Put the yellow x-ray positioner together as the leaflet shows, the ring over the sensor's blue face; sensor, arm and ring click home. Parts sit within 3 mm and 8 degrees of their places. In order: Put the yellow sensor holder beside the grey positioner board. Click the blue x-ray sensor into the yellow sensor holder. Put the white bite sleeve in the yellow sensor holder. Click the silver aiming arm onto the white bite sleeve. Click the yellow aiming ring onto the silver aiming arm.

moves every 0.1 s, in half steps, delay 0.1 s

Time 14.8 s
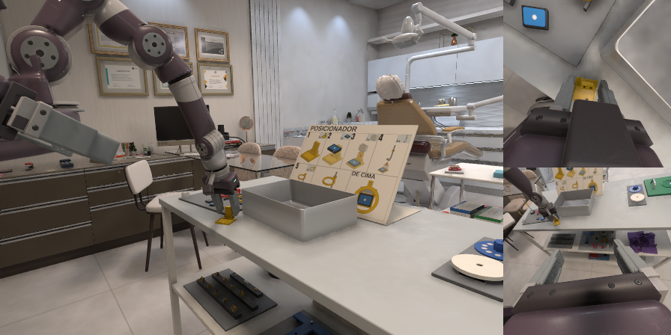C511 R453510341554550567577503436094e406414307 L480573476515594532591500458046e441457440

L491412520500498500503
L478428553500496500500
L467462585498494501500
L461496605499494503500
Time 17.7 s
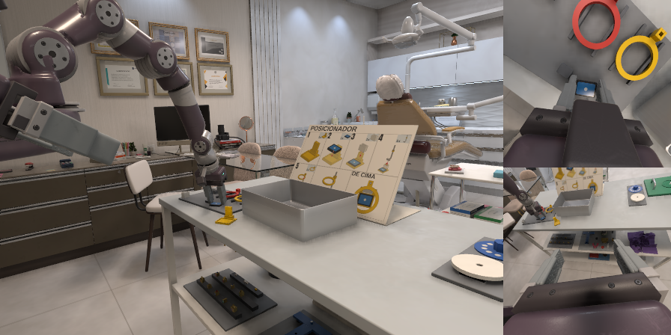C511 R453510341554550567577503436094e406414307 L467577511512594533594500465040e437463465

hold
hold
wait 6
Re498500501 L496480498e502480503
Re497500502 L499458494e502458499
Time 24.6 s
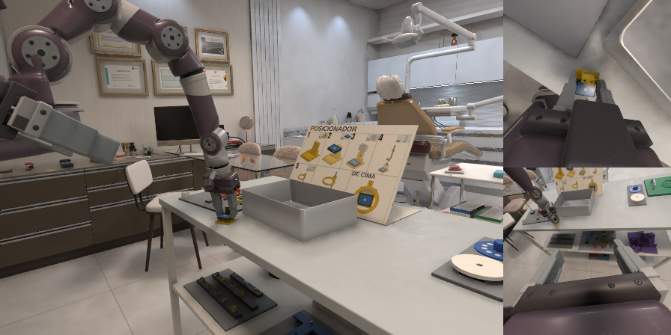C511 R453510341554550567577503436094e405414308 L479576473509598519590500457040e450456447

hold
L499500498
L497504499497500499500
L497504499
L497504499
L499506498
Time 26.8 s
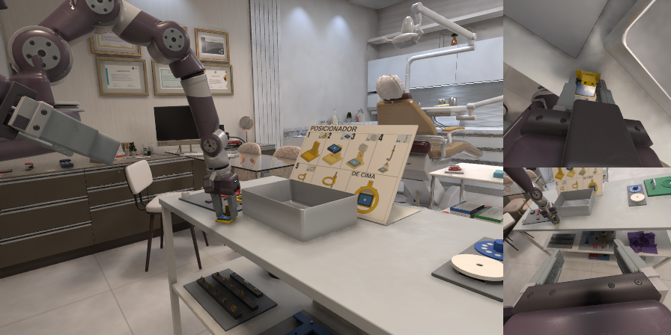C511 R453510341554550567577503436094e405414308 L479577473509598518590499457040e450457448

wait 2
L497500499
L497504499
L497504499
L497504499
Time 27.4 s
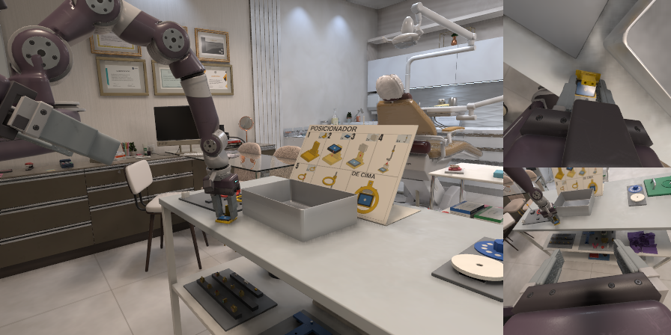C511 R453510341554550567577503436094e405414308 L479578473509598518590499457040e450458448

hold
L499498498500500500513
L499496498
hold
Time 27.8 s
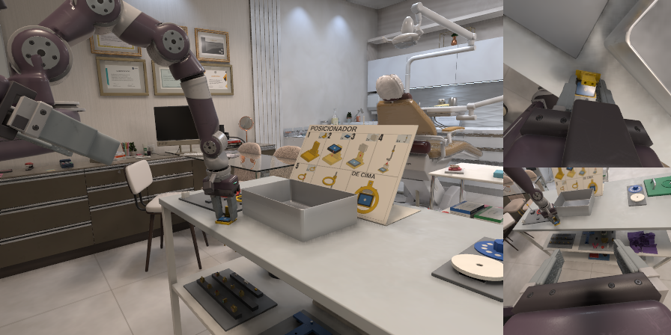C511 R453510341554550567577503436094e405414308 L479579473509598518590500457053e450458448

hold
L497496499
hold
hold
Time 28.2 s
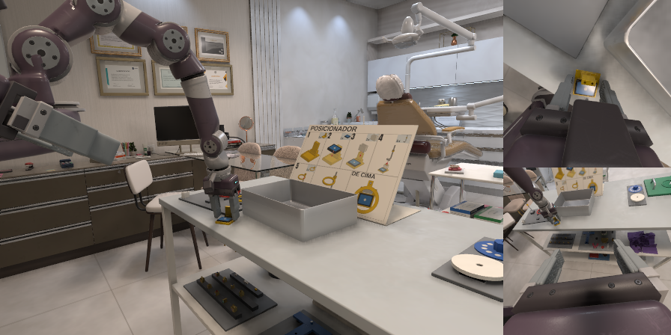C511 R453510341554550567577503436094e405414308 L479578473509598518590499457053e450457448

hold
L499478498
L497454502
L489428513502502499500
L477414528502504499496
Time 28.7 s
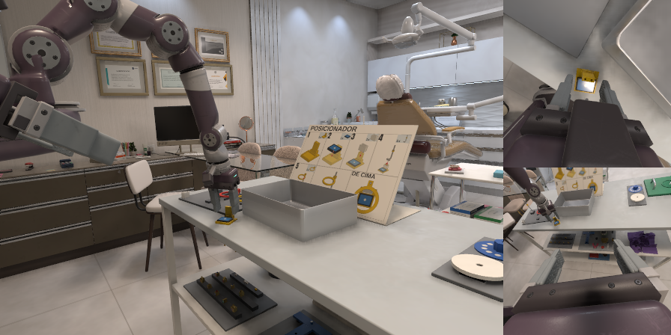C511 R453510341554550567577503436094e405414308 L478572474509598518590499456053e450453448

L457428556503504498500
L441456584505506497495
L433480599505506497500
L431494602505506497497
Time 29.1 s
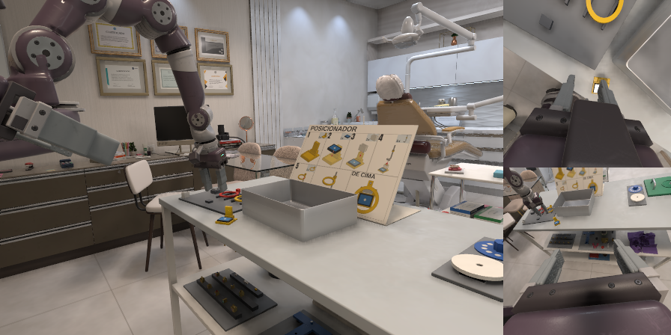C511 R452510341554550567577503436094e405414308 L467559490513597521588499452046e439439458

L432500604507508496500
L431500602508508498496
L429498603508506498500
L430498605508506498497
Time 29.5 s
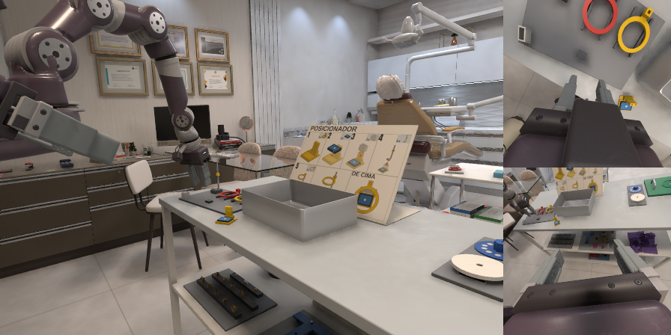C511 R453510341554550567577503436094e405414308 L454559509516596523585499448039e432440470

L431498607508508498500
L432498604510508497500
L437502594508506498500
L448508580506504499497
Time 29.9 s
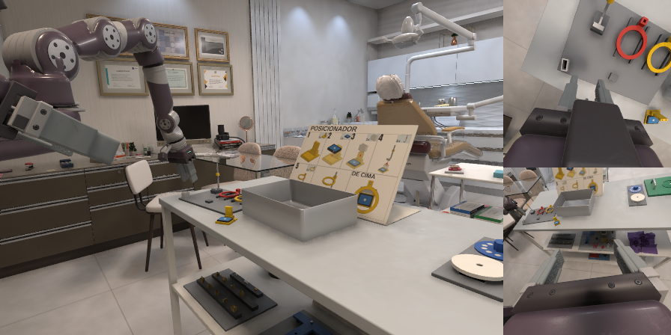C511 R452509341554550567577503436094e405414307 L439560530520594528582499443036e420442485

L468516555503502498500
L483520529
L492516514
L498510504
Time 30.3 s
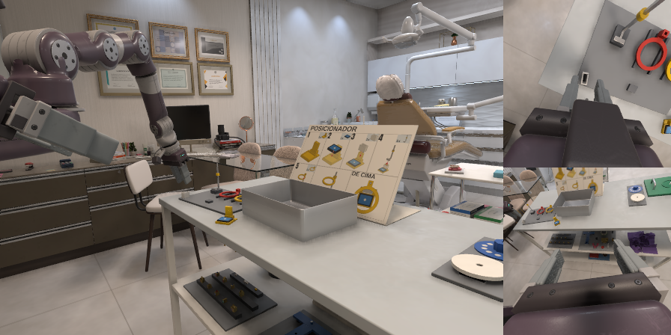C511 R452509341554550567577503436094e405414307 L433565540521593528581499441033e412450490

hold
L499500498
hold
hold
hold
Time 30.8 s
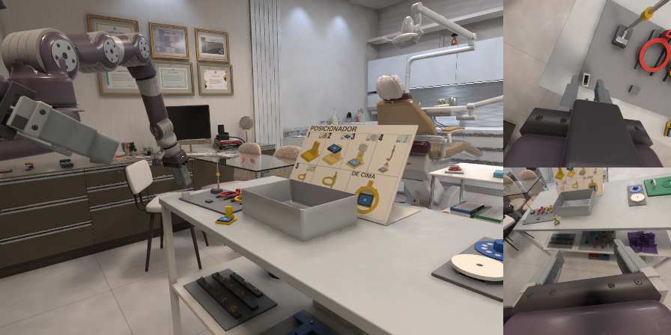C511 R452510341554550567577503436094e405414307 L433565540521593529581500442033e412451490

hold
hold
L501498497
hold
L501498497
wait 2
L499518498
L499538498501500502500
L499542498
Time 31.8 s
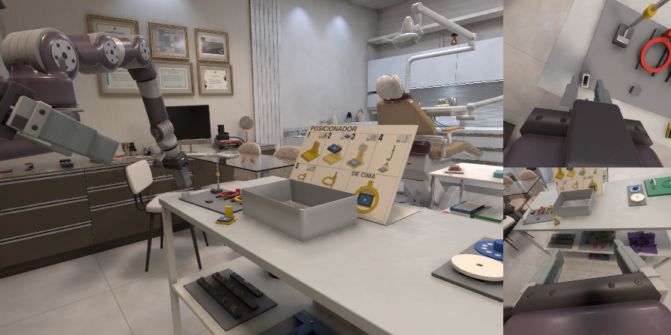C511 R452510341554550567577503436094e405414307 L433570540521593529581500442033e413455491

L500536500
L500524500
L499512498
hold
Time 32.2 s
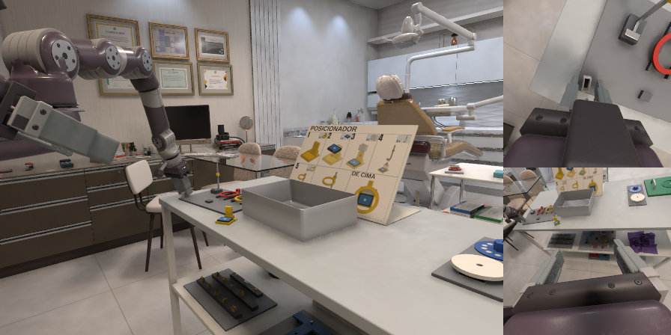C511 R452509341554550567577503436094e405414307 L433575541521593529581500442033e413460491

hold
L500498500
L500498500500500500467
hold
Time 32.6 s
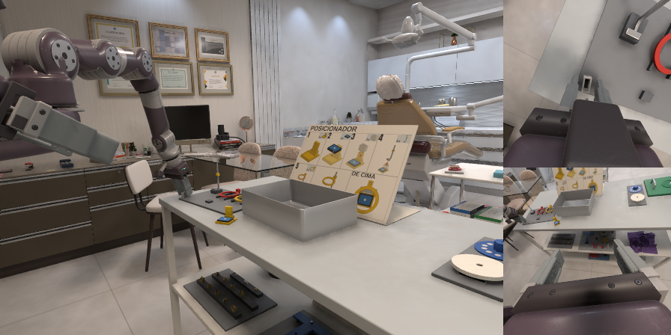C511 R452510341554550567577503436094e405414307 L433576541521593529581500442033e413461491

hold
hold
hold
hold
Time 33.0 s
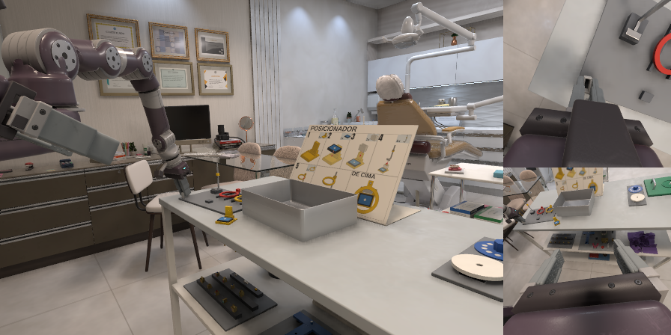C511 R452510341554550567577503436094e405414307 L433576541521593529581500442014e413461491

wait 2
L498476497
L500452493500502500500
L512430477497510502500
L528422457493522504500
L545442431487538506500
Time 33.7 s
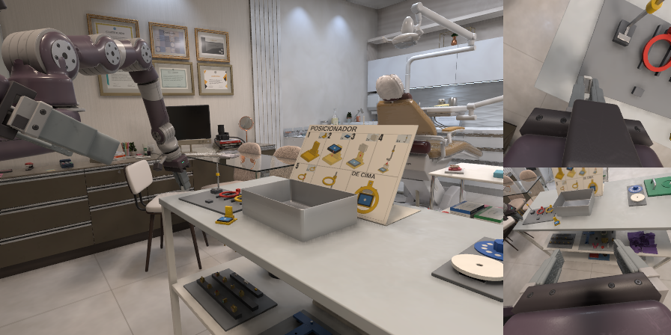C511 R452509341554550567577503436094e405414307 L435565538521594527578501437014e415448489

L557472412481552507500
L564492405479558503500
L566500404479560501500
L566500404481560495500
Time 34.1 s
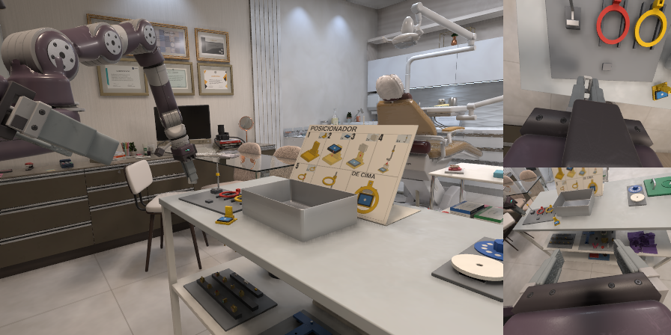C511 R452510341554550567577503436094e405414308 L448559521524597507550494413014e423443484

L566500404481560492500
L568500403482560490500
L568500403482560485500
L566500404481558481500
